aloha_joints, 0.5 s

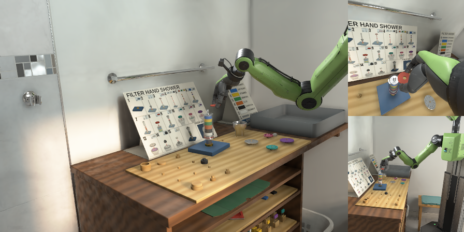R joints 21 32 108 -101 81, 550 -404 201, 37 8 -93, 20 -98 0, 24, tips 15 19 124, 15 71 125, 6 45 62, -10 43 56. Torso joints 741. Base. Camera 610 853 427, 9 -97 -21, -100 -8 -6
[0.375, 0.561, 1.883, -1.767, 1.422, 0.25, 0.015, 0.019, 0.124, 0.015, 0.071, 0.125, 0.006, 0.045, 0.062, -0.010, 0.043, 0.056, 0.741, 0.000, 0.000, 0.000]

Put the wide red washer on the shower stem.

[0.364, 0.563, 1.881, -1.760, 1.431, 0.08, 0.015, 0.030, 0.122, 0.016, 0.061, 0.123, 0.006, 0.045, 0.062, -0.010, 0.042, 0.056, 0.741, 0.000, 0.000, 0.000]
